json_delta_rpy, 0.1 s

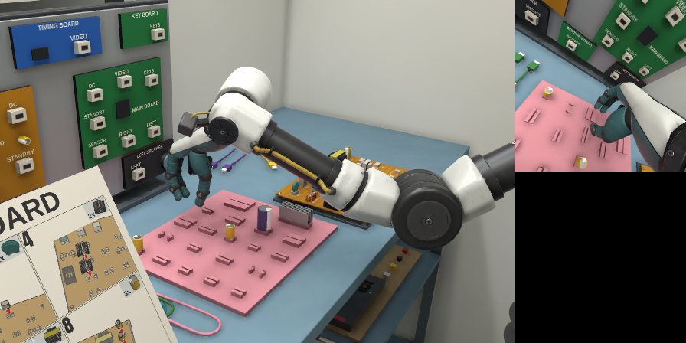R 689 -215 77, 0 1 -100, 88 -47 0, 28, tips 15 26 124, 24 68 125, 6 68 126, -10 40 66, -22 39 59. Base. Camera 420 589 489, 17 -90 -40, -98 -20 3

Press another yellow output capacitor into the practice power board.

{"arm": {"position": {"x": 12.1, "y": 19.0, "z": -0.7}, "rotation": {"roll": 0.0, "pitch": 0.2, "yaw": 1.5}}}
